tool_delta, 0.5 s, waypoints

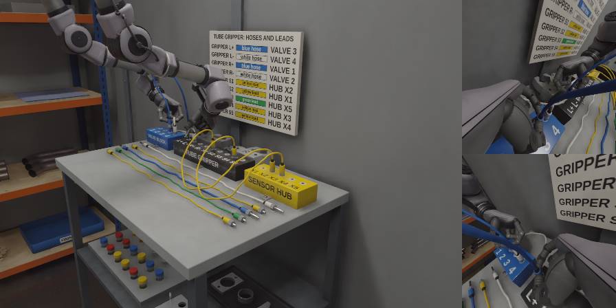R -153 343 1286, -74 67 11, 32 20 92, 1, tips 15 34 108, 22 56 111, 5 45 63, -12 43 56, -28 40 51. L -229 343 1375, 1 66 -76, -97 -18 -17, 1, tips 13 -34 108, 22 -56 110, 5 -45 63, -12 -43 56, -28 -40 51. Base. Camera 1309, 0 32 95, 100 -1 0

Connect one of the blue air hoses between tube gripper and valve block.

R496497500491479497499t502510496i499489493m500500500r500500500l500500500 L500501502499496499499t503490496i499510494m500500500r500500500l500500500
